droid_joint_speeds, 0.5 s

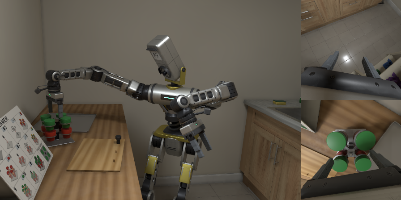R joints -41 119 32 59 -65 91 9, 439 -559 167, 0 0 -100, -38 -92 0, 110. L joints 116 25 -119 68 -94 99 114, 572 298 179, 11 58 -81, 98 -19 0, 72. Torso joints 364. Base. Camera 1516 439 607, -90 -36 -24, -38 92 4

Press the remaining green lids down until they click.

[-0.05, -0.04, 0.03, 0.03, -0.02, -0.04, -1.01, 0.00, 0.00, 0.00, 0.00, 0.00, 0.00, 0.00, 0.00, 0.35, 0.000, 0.000, 0.000, 0.000]
